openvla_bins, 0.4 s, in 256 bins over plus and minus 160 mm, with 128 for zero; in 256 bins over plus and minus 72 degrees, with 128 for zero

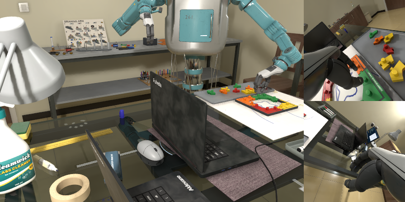R -12 -312 1268, 1 93 37, 9 37 -93, 31, tips 15 24 124, 24 70 125, 6 70 125. L 549 -58 1261, -16 88 44, 93 -2 37, 12, tips 15 -28 124, 15 -65 126, 6 -44 74. Base. Camera 469, -1 -93 -37

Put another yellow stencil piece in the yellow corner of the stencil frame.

128 128 128 128 128 128 85 128 128 128 128 128 128 128 128 128 111 115 162 118 181 141 33 128 128 128 128 128 128 128 128 128 128 128 128
